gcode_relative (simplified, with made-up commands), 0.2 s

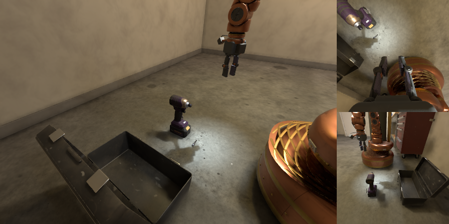R 519 -85 388, -1 0 -100, -53 -85 1, 29. Camera 340 621 627, 49 -67 -55, -81 -59 -1

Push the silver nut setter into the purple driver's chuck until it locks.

G91 G1 X9.4 Y18.1 Z-32.8 A-0.1 B-0.1 C-7.9 S29.3
